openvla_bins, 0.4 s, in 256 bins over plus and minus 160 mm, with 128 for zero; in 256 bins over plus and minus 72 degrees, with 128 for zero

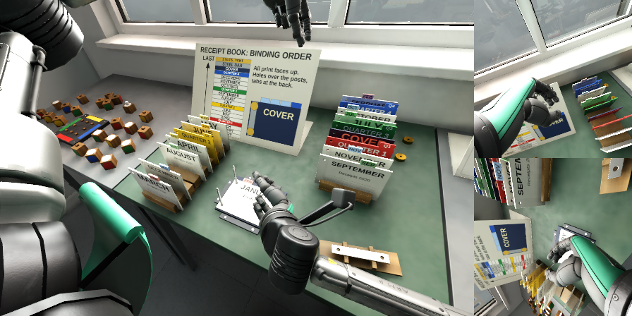R 53 48 482, -42 -61 67, 50 47 73, 20, tips 15 30 124, 24 64 125, 6 64 125, -10 40 66, -22 40 59. L 144 -268 483, 40 76 51, -42 64 -64, 16, tips 15 -32 125, 24 -63 126, 6 -62 125, -10 -40 65, -22 -39 60. Base. Head 38 36. Camera 1240, -12 -71 -70

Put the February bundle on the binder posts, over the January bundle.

128 128 128 128 128 128 52 128 128 128 128 128 128 128 128 128 128 128 128 128 128 128 198 121 121 146 128 123 42 128 128 128 128 128 128 128 128 128 128 128 128 128 128 128 128 128 128 128 128
